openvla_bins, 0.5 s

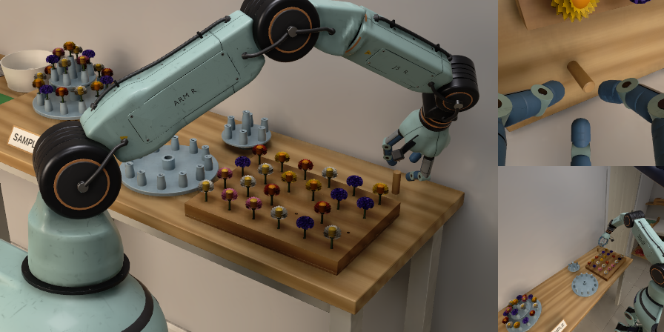R 307 -4 1614, -17 54 83, -25 -83 49, 34, tips 0 -25 147, 22 13 147, -22 12 146. Base. Camera 1713, -1 -88 -48

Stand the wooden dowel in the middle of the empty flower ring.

124 111 136 66 142 114 62 128 128 128 128 128 128 128 128 128 128 128 128
